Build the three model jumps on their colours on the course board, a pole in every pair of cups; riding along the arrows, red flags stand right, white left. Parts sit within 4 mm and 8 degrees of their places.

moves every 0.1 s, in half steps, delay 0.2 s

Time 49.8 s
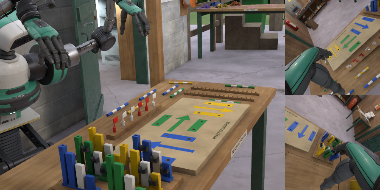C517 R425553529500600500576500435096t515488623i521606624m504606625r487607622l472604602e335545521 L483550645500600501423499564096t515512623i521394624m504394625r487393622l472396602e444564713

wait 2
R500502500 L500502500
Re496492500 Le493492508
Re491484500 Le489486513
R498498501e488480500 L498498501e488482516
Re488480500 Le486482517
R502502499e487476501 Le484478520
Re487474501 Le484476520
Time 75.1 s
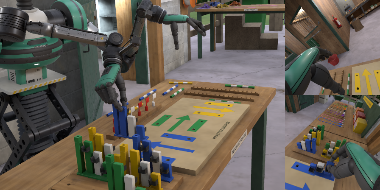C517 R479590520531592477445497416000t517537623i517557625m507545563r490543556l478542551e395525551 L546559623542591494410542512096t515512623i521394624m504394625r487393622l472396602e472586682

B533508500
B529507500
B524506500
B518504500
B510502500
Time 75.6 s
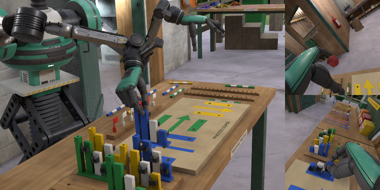C517 R492590512531592477445497416000t517537623i517557625m507545563r490543556l478542551e409525543 L559559616542591494410542512096t515512623i521394624m504394625r487393622l472396602e487586674

hold
hold
hold
hold
hold
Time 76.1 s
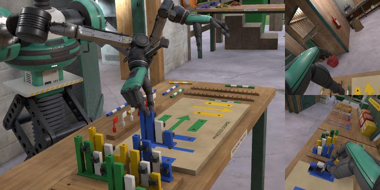C517 R494589512531592477445497416000t517537623i517557625m507545563r490543556l478542551e412525542 L561558615542591494410542512096t515512623i521394624m504394625r487393622l472396602e489586672

R501516497e500516496
R499526498e499528494
R497532499e500528496
R500526500
R500516500
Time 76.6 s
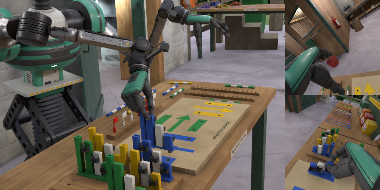C517 R494594511531592477445497416000t517537623i517557625m507545563r490543556l478542551e412529541 L561558615542591494410542512096t515512623i521394624m504394625r487393622l472396602e489586672

hold
hold
hold
Rt503526488
hold
R501498502
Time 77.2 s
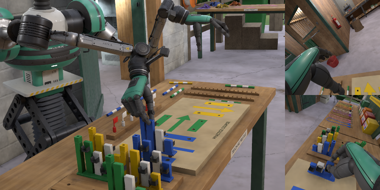C517 R494596511531592477445497416000t517537623i517557625m507545563r490543556l478542551e412530541 L561559615542591494410542512096t515512623i521394624m504394625r487393622l472396602e489586672

hold
hold
hold
R492498498497498499500
R485498494496496500500
R486498496
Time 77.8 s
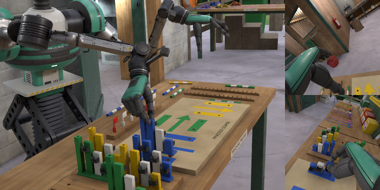C517 R494596511531592477446497416000t517537623i517557625m507545563r490543556l478542551e411530541 L561559615542591494410542512096t515512623i521394624m504394625r487393622l472396602e489586672

R495498498498498501500
hold
hold
R499506503
R499510503498498501500
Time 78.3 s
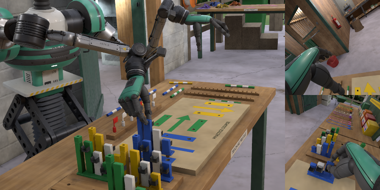C517 R492596510531592475447495415000t517537623i517557625m507545563r490543556l478542551e410529539 L561559615542591494410542512096t515512623i521394624m504394625r487393622l472396602e489586672

R498512501e497518495
R499510498e494518494
R498508496e498514496
R499506498
R498514501
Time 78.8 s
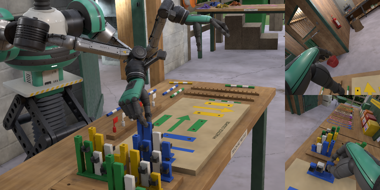C517 R492599511531592475448494415000t517537623i517557625m507545563r490543556l478542551e410532539 L561559615542591494410542512096t515512623i521394624m504394625r487393622l472396602e489586672

R501518502
R500514500
hold
hold
R500504500t502520492i503480491 L499520498499500487500
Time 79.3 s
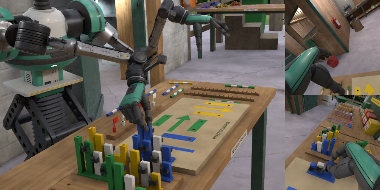C517 R492601510531592475448494415000t517537623i517557625m507545563r490543556l478542551e410534539 L561558615542591494410542512096t515512623i521394624m504394625r487393622l472396602e489586672

Rt501507498i501493498 L496540497496500472500
Rt500499500i500501500 L495558498495498457500
Rt500499500 L495562498493498449500
R500502500t500498500i500501500 L494558497496502455500
R500498500t500499500 L494546497496502468500
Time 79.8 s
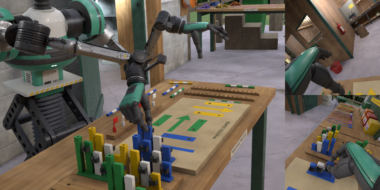C517 R492602511531592475448494415002t516535624i517559625m507545563r490543556l478542551e410534539 L561568614565575492425566509096t515512623i521394624m504394625r487393622l472396602e477595684

R500484500t500497500i500503500 L496526497499500485500
R500468500t499492500i499508500m500501503r500499502l500500502 L500510500500500496500
R500454500i499507500m500500505r500498506l501498505
R498450501i499504500m500498508r500499504l500499503
R500452500m500498507r500497504l501498505
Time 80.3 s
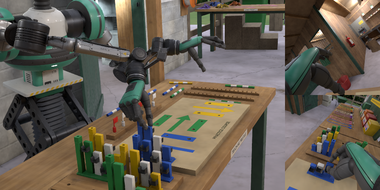C517 R492596511531592475448494415013t516528624i516566625m507545566r490542558l478541553e409532538 L561574614576565490436576509096t515512623i521394624m504394625r487393622l472396602e470599689

R500462500t500500501r500498504e496476500
R500478500l501499504
Rm499500502r500500502
Rr500500502
hold
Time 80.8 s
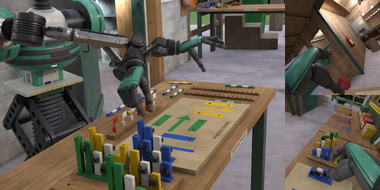C517 R492588511531592475448494415014t515527625i516567625m506543574r490540565l479539559e408527538 L561574614576565490436576509096t515512623i521394624m504394625r487393622l472396602e470599689

Rr500501501
hold
B500501504
B501506514
B503513529
B505520543
B506525556
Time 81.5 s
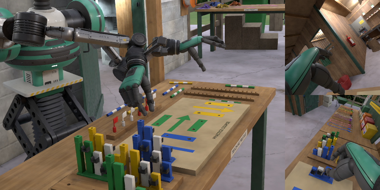C517 R496588514532592476450495413014t515527625i516567625m506543574r490540566l479539560e415527540 L562574619576565492436576508096t515512623i521394624m504394625r487393622l472396602e470599693

L505502504 B507529565
R501498502 B508531571
B508532573
B507531572
B506530568
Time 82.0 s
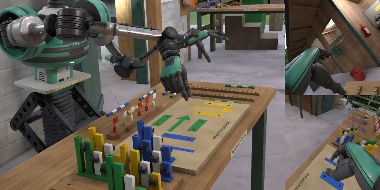C517 R534588550536592484471494404014t515527625i516567625m506543574r490540566l479539560e450527559 L575574668576565509436576493096t515512623i521394624m504394625r487393622l472396602e468599720

B506526559
B505521548
B504514534
B502508519
hold
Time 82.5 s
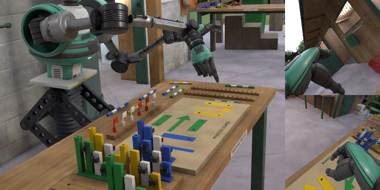C517 R562588595539592492493494400014t515527625i516567625m506543574r490540566l479539560e475527580 L575575719572565526439576478096t515512623i521394624m504394625r487393622l472396602e460599742

hold
hold
hold
hold
R489500483
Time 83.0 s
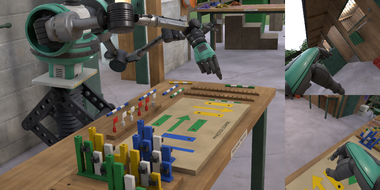C517 R563588596539592492494494400014t515527625i516567625m506543574r490540566l479539560e476527581 L574574720571565527439576478096t515512623i521394624m504394625r487393622l472396602e459599743

R474498457501502502500
R459498429500506504500
R447498413501508506500e463484429
R443498404501508506500e453482423
R441498400499510507500e448486426
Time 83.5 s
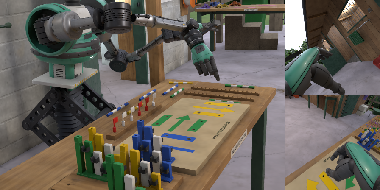C517 R556588586537592492492494400014t515527625i516567625m506543574r490540566l479539560e470525569 L575574720571565527439576478096t515512623i521394624m504394625r487393622l472396602e459599743

R441498400500510509500e446492431
R440500399500510509500e445494437
R440498399500512509500e440494441
R440498399500512509500e442498448
R441498400501512511500e443498454
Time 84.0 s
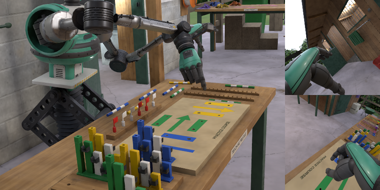C517 R538588557529595489483494402014t515527625i516567625m506543574r490540566l479539560e455523551 L575574720571565527439576478096t515512623i521394624m504394625r487393622l472396602e459599743

R441500400501512511500e443500458
R440498399501512511500
R441498398503514510500
R440500399503514510500
R440498399500514509500e447508474
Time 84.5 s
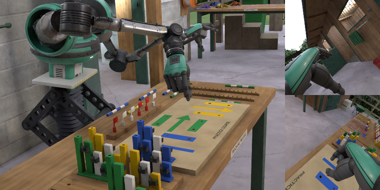C517 R523588534520597489474495404014t515527625i516567625m506543574r490540566l479539560e439524540 L575574720571565527439576478096t515512623i521394624m504394625r487393622l472396602e459599743

R440498399500512509500e449506478
R440498399503512510500e455506484
R438500399503514510500e457510485
R438500399503512510500e463510486
R440500399502512508500e469510490
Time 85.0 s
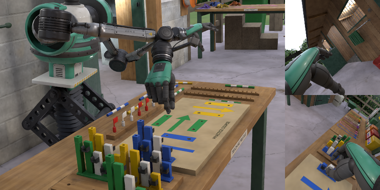C517 R505588504510599491461495408014t515527625i516567625m506543574r490540566l479539560e426526535 L575574720571565527439576478096t515512623i521394624m504394625r487393622l472396602e459598743

R441498400502512508500e475508491
R441498400502512508500e481508494
R438498399504510507500e487512498
R438500399504510507500e493514499
R439502401501510506500e500512500
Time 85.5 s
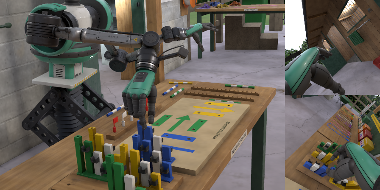C517 R490588481502600493453495412014t515527625i516567625m506543574r490540566l479539560e420529533 L575574720571565527439576478096t515512623i521394624m504394625r487393622l472396602e459599743

R444504407500508504500e510510501
R451512420500506504500e520510503
R466520443500504504500e522506506
R482524467e518510504
R492518486
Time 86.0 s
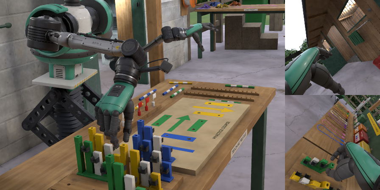C517 R474590457497600496447495415014t515527625i516567625m506543574r490540566l479539560e423531533 L575574720571565527439576478096t515512623i521394624m504394625r487393622l472396602e460599743

hold
hold
hold
hold
hold
R503500501
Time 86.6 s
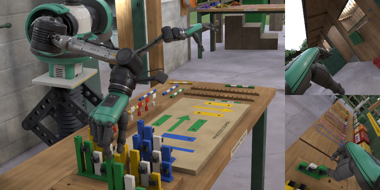C517 R473593454496600496447495415014t515527625i516567625m506543574r490540566l479539560e424533533 L575574720571565527439576478096t515512623i521394624m504394625r487393622l472396602e459599743

hold
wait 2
R505506504500502500500
R510514506
R507522505
R503526501
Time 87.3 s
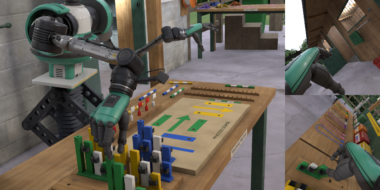C517 R474594455496600496446494416014t515527625i516567625m506543574r490540566l479539560e426533534 L574574720571565527439576478096t515512623i521394624m504394625r487393622l472396602e459599743

R500526500
R500524500t500503500i500499500
R500518500t500504499i500498500
R501514502t501512497i501490498m500501498r500500498l500500498
Rt499504500i499497500m500501500r500500501l500500501
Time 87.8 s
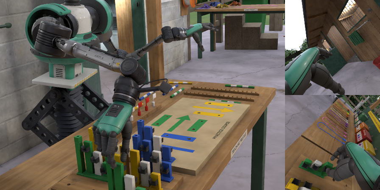C517 R475600455496600496446494416012t515528625i516567625m506543574r490540566l479539560e427536534 L575574720571565527439576478096t515512623i521394624m504394625r487393622l472396602e459599743

R498502501t499501501i499498501r500500501l500500501
Rt499499501i499499501l500500501
Rt500503500i500496500m500500501
Rt500504500i501494500
Rt500504500i501495500
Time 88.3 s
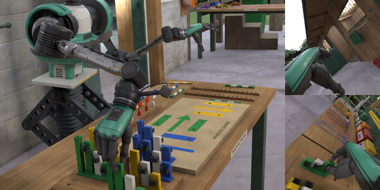C517 R475602455496600496446494416003t515534624i515561625m506544574r490540566l479539560e427536534 L575574720571565527439576478096t515512623i521394624m504394625r487393622l472396602e459599743

Rt501505498i501493498r500500499
Rt502517493i503483492m500500497r500500497l501500498
Rt504528487i505474486l501500497
R500496500t504530486i505473486m500500497r500500497
R500480500m500500497r500500497l501500497
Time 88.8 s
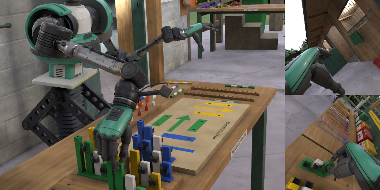C517 R475602455496600496446494416000t515536624i516557625m506544572r490540564l479539558e427536534 L575574720571565527439576478096t515512623i521394624m504394625r487393622l472396602e459599743

R500458500500498500500m500500497r500500497
R500432504500492500500m500500497r500500497l500500498
R501412511500484500500t504528487m500500497r500500497l500500498
R504398523500474500500e445466491 Le500500500
R506394536500466500500m500500497r500501498l500501498
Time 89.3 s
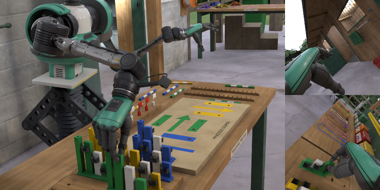C517 R475591456496600496450494414000t515537624i517557625m506544568r490540560l479539555e422532533 L575574720571565527439576478096t515512623i521394624m504394625r487393622l472396602e459599743

R509398554500454500500
R513410568500444500500m500500497r499501498l500501498
R516426578500432500500
R517440584501426502500
R518454586501422502500m500501499r500502499l500501499
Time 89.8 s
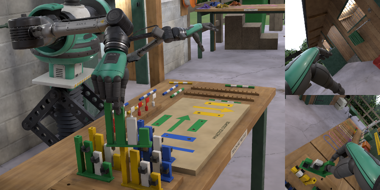C517 R478566469499600495488495401000t515537624i517557625m506544564r490541557l479540552e402531532 L575574720571565527439576478096t515512623i521394624m504394625r487393622l472396602e459599743

R519466585500420500500
R519476581500420500500
R518482579500420500500
R517488577503420501500
R518492574503420501500e487518505
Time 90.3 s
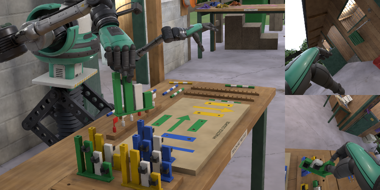C517 R484556493502600495562495422000t515537624i517557625m506545563r490543556l478541551e390538533 L575574720571565527439576478096t515512623i521394624m504394625r487393622l472396602e459599743

R520494574502420499500
R520498574502420499500
R520498574503420501500
R519500572503420501500
R519500572503420501500
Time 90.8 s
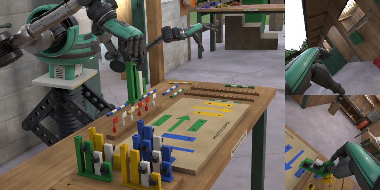C517 R489554513504600498598496483000t515537624i517557625m506545563r490543556l478541551e388540534 L575574720571565527439576478096t515512623i521394624m504394625r487393622l472396602e460599743

R519502572503420501500
R522504573503420501500
R522502573503422501500e546462493
R521502575501422502500e554456498
R521502575501420502500t505528487e560452501
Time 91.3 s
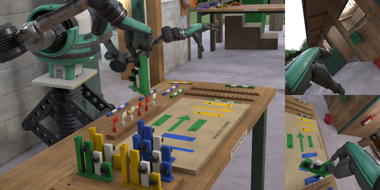C517 R493554530503600502588496547000t515537624i517557625m506545563r490543556l478541551e396534532 L575574720571565527439576478096t515512623i521394624m504394625r487393622l472396602e460599743

R519506576501420502500e570452503
R521504575501422502500
R522508577501422502500
R521512580500420500500
R520516582500420500500
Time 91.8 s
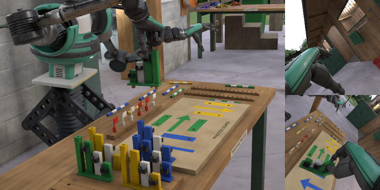C517 R498555550500600504535497594000t516537624i517557625m506545563r490543556l478541551e415522533 L575574720571565527439576478096t515512623i521394624m504394625r487393622l472396602e459599743

R519522585501422502500e590476530
R520530587501422502500e591482537
R521540589500422500500e591494541
R521556589500426500500e590502547
R519572585500432500500e587510550
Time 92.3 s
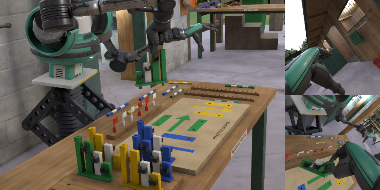C517 R504562574496600503457496590000t516537624i517557625m506545563r490543556l478541551e439517541 L575574720571565527439576478096t515512623i521394624m504394625r487393622l472396602e459599743

R516586571500442500500e574522544
R513594557502454499500e561530540
R507598537500466500500e544534530
R504590520500476500500e533536523
R502570508500486500500e518528513
